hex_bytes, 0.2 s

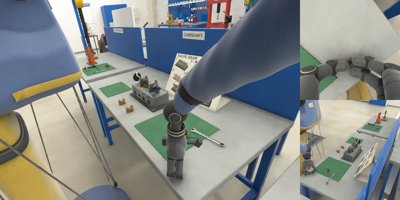R 53 537 418, 0 100 0, -26 0 -97, 3, tips 0 -15 159, 15 14 160, -15 9 159. Camera 539, -5 47 88, 100 10 0

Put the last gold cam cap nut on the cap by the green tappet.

800800800800800800FFF800800800800800800800800800
